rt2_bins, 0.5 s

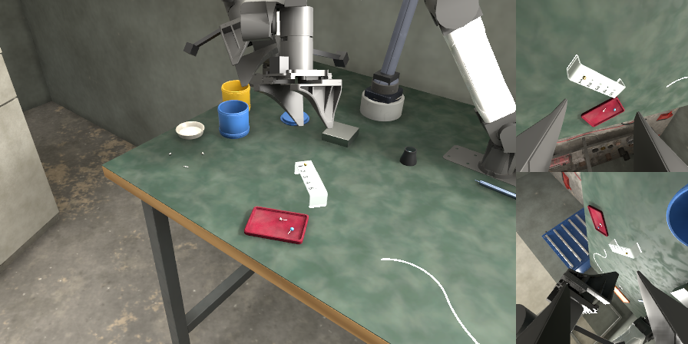R 325 -161 164, 42 77 -48, -52 -22 -82, 75. L 325 34 121, 30 29 -91, 13 93 34, 75. Camera 912 453 518, -59 -56 -58, -69 73 -1

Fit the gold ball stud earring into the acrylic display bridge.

1 128 128 128 128 128 128 0 128 128 128 128 128 128 0
